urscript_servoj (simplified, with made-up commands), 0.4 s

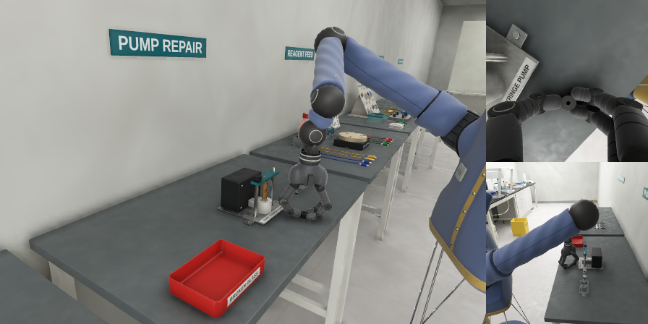R joints 121 17 -112 121 -65 19 3, 593 30 823, 0 -1 -100, -99 -16 0, 13, tips 0 -20 158, 15 16 160, -15 16 160. Torso joints 463. Camera 622 958 1289, 17 -94 -31, -98 -19 4
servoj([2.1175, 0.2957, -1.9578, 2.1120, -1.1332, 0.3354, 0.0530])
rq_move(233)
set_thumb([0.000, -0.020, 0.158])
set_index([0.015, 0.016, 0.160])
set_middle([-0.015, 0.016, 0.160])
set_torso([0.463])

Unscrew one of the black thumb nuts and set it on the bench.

servoj([2.1177, 0.2967, -1.9575, 2.1132, -1.1329, 0.3345, 0.0536])
rq_move(218)
set_thumb([0.000, -0.025, 0.158])
set_index([0.015, 0.023, 0.159])
set_middle([-0.015, 0.022, 0.159])
